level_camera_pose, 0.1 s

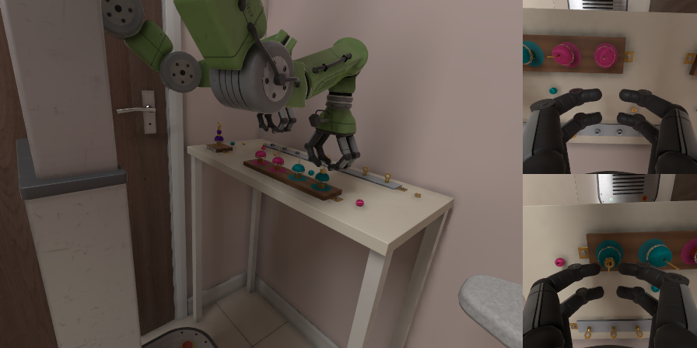R 184 195 651, 0 100 0, -65 0 76, 22, tips 19 -19 131, 18 18 131, -18 16 130, -18 -16 130. L 53 153 868, 0 100 0, -65 0 76, 21, tips 18 19 130, 18 -18 130, -18 -18 130, -18 18 130. Base. Camera 257, 2 32 95, 100 -7 0
R546549413500600500435500576022t500500500i500500500m500500500r500500500 L513538467500600500435500576021t500500500i500500500m500500500r500500500 B500500500

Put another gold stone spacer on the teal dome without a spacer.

R550545413500600500435500576022m500502500r500498500 Lt500500499
